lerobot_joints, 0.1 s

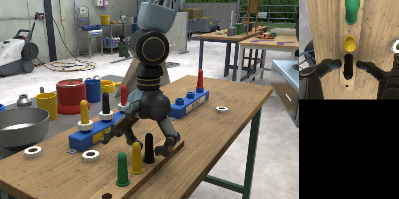R joints -15 33 6 132 -11 16 48, 504 159 50, 0 0 -100, 95 -31 0, 38, tips 0 -32 158, 30 125 157, 0 29 160, -30 123 159. Torso joints 565. Base. Camera 349 837 425, 21 -93 -31, -98 -22 0
{"j1.pos": -14.7, "j2.pos": 33.1, "j3.pos": 5.6, "j4.pos": 131.7, "j5.pos": -10.6, "j6.pos": 15.6, "j7.pos": 47.7, "grip.pos": 25, "thumb_x.pos": 0.0, "thumb_y.pos": -32.0, "thumb_z.pos": 157.9, "index_x.pos": 30.3, "index_y.pos": 124.6, "index_z.pos": 156.9, "middle_x.pos": 0.0, "middle_y.pos": 29.4, "middle_z.pos": 159.8, "ring_x.pos": -30.3, "ring_y.pos": 122.6, "ring_z.pos": 158.9, "t1.pos": 564.8, "forward.pos": 0.0, "left.pos": 0.0, "turn_left.pos": 0.0}

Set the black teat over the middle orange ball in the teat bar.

{"j1.pos": -15.2, "j2.pos": 34.0, "j3.pos": 5.1, "j4.pos": 131.7, "j5.pos": -10.7, "j6.pos": 14.5, "j7.pos": 47.9, "grip.pos": 25, "thumb_x.pos": 0.0, "thumb_y.pos": -31.8, "thumb_z.pos": 157.8, "index_x.pos": 30.3, "index_y.pos": 124.6, "index_z.pos": 156.8, "middle_x.pos": 0.0, "middle_y.pos": 29.6, "middle_z.pos": 159.8, "ring_x.pos": -30.3, "ring_y.pos": 125.2, "ring_z.pos": 156.4, "t1.pos": 564.8, "forward.pos": 0.1, "left.pos": 0.0, "turn_left.pos": 0.0}
